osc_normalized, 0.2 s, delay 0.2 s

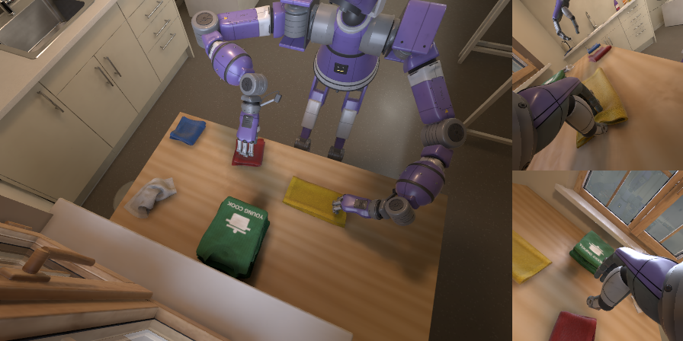R 489 -193 1002, 9 1 -100, 99 11 9, 40, tips 15 19 124, 21 74 125, 4 74 125, -12 75 121. L 527 181 840, 0 -20 -98, 1 98 -20, 24, tips 15 -24 125, 21 -63 125, 4 -64 125, -13 -63 122. Base. Camera 908 73 1816, -37 -24 -90, -39 92 -8

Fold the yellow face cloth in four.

[0.000, 0.000, 0.000, 0.000, 0.000, 0.000, 0.17, 0.000, 0.000, 0.000, 0.000, 0.000, 0.000, 0.000, 0.000, 0.000, 0.000, 0.000, 0.000, 0.000, -0.013, 0.000, -0.025, -0.002, 0.002, 0.85, 0.000, -0.019, 0.001, 0.000, 0.022, 0.001, 0.000, 0.021, 0.001, 0.000, 0.020, 0.000, 0.000, 0.000, 0.000]
